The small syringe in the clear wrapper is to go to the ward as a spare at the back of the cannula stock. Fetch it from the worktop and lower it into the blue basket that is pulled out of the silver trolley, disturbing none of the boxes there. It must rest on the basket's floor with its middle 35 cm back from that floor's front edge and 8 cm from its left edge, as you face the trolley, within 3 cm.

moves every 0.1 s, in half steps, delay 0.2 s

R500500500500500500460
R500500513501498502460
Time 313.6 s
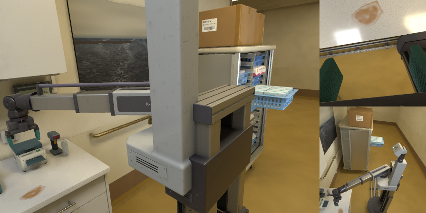C516 R340599460500600500568500573094e365550457

R499500534501492502460
R499500559504486503461
R498500580505482504500
R497500598505478506500
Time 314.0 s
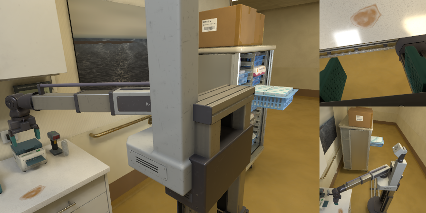C516 R340599466499600501565500576074e365550462

R497500612505474509500
R494498620505472511500
R495498622505472511500
R493498623507472510500
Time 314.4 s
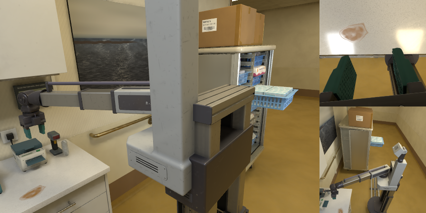C516 R340598486493600503551501586053e367550478

R493498623507470510500
R491498619505470509500
R492498621503470510500
R491496619504470512500
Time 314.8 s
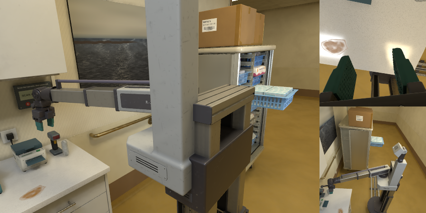C516 R339598510486599505533500594053e369550498

R492496616504470512500
R493496605503472510500
R495496590502476508500
R495498570502482508500
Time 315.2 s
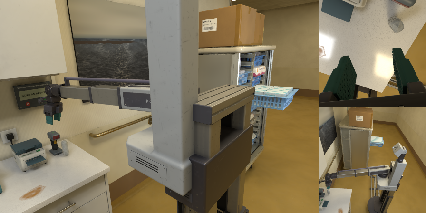C516 R338597532478598503513500599053e370550519

R496498549501488506500
R499498530500492504500
R499498512
hold
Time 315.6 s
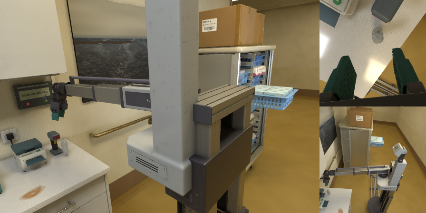C516 R337597543474597501503500600053e371550529

hold
R500500500
R500508500e499508498
R500520500e499520498
R500536500e499536498
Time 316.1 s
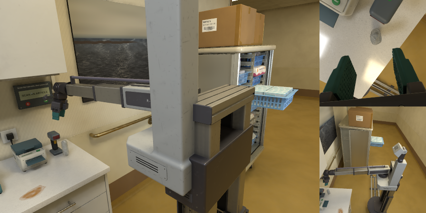C516 R337597544474597501503500600053e371550530

R500550500e497544499
R500564500e496550500
R500564500e496550500
R500562500e496550500
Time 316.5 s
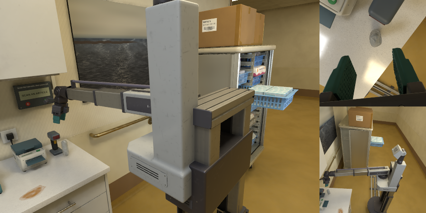C516 R337605544475597501503500600053e371558530

R500564500e497550499
R500560500e499550498
R500560500e497550499
R500562500e497550499
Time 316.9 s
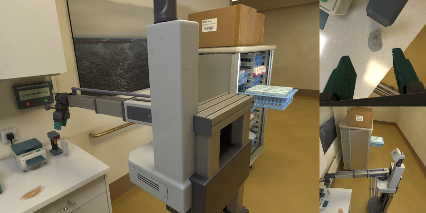C516 R337616544475597501503500600053e370568530

R500562500e497550499
R500562500e497550499
R500558500e500550500
R500548500e502548499
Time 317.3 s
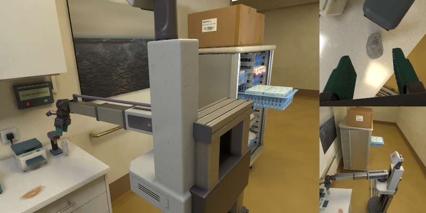C516 R337625543475597501503500600053e371578530

R500532500e502532499
hold
hold
hold
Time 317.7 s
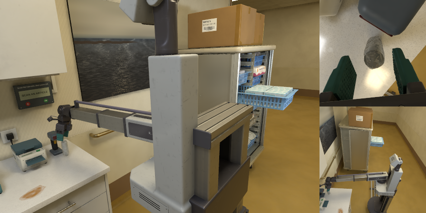C516 R337632543474597501503500600053e371585530

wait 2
R500504500
R500516500e500516500
R500532500e500532500
R500546500e497544499
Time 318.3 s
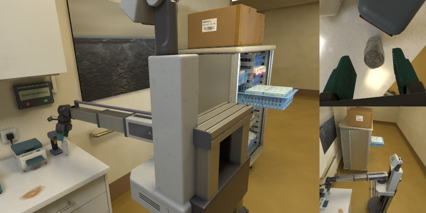C516 R337632543474597501503500600053e371586530

R500546500e500546500
R500534500e500532500
hold
hold
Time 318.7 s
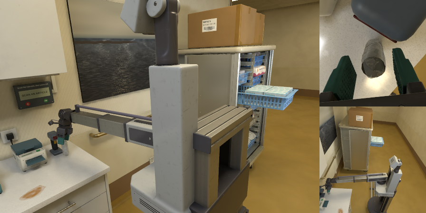C516 R337640543474597501503500600053e371594530

hold
R500498500500500500497
hold
hold
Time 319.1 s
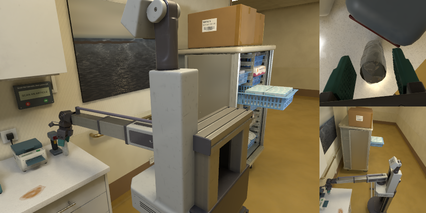C516 R337641543474597501503500600053e371594530

hold
R500500500500500500497
hold
R500500500500500500497
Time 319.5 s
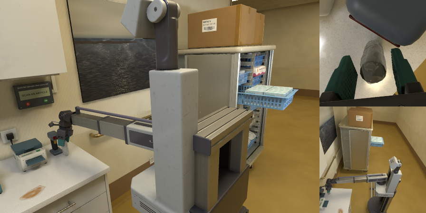C516 R337641543474597501503500600047e371594530

hold
R500500500500500500497
hold
R500500500500500500497
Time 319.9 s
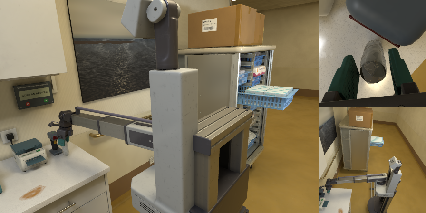C516 R337641543474597501503500600041e371594530

hold
R500500500500500500497
hold
R500500500500500500497
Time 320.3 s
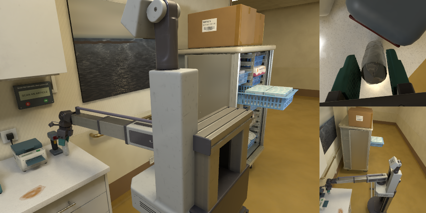C516 R337641543474597501503500600035e371594530

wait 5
R500498500
R500490500e499490498
R500480500e499480498
R500466500e497466499
R500454500e500458500
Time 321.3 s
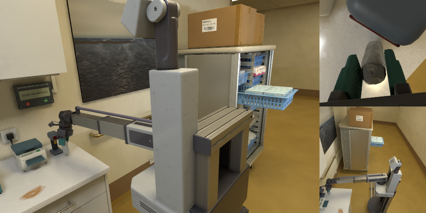C516 R337640543474597501503500600033e371592530

R500442500e502450499
R500436500e504450500
R500436500e504450498
R500436500e502450499
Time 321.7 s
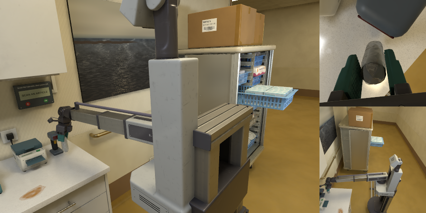C516 R337632543473596501503500600033e371583530

R500438500e500450500
R500440500e500450500
R500438500e500450500
R500438500e500450500
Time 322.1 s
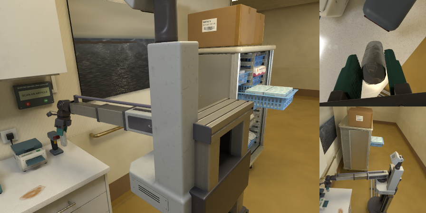C516 R337621543473596501503500600033e372573530

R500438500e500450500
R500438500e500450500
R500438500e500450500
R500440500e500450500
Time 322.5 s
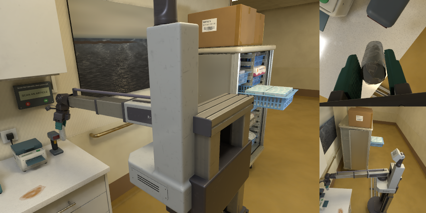C516 R337612543473596501503500600033e372563530

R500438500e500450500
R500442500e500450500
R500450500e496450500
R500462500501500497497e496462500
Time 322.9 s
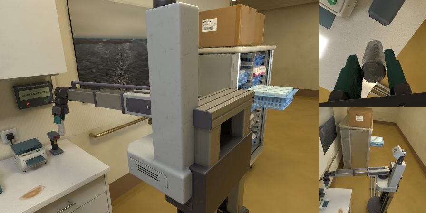C516 R337601543473596501503500600032e371553530

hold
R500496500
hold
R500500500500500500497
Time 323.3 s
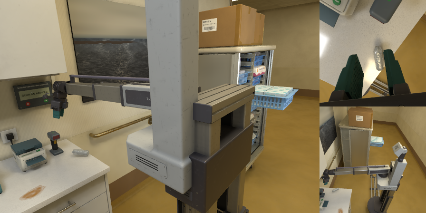C516 R337595543474597501503500600029e371548530

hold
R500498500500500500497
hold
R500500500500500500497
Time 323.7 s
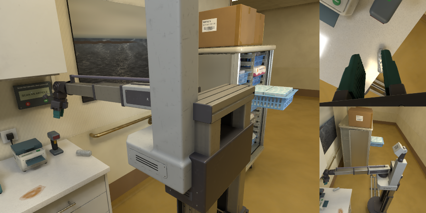C516 R337596543474597501503500600023e371548530

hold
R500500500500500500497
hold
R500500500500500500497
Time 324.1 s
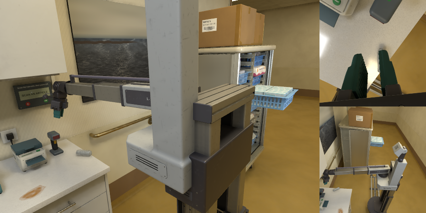C516 R337595543474597501503500600017e371548530

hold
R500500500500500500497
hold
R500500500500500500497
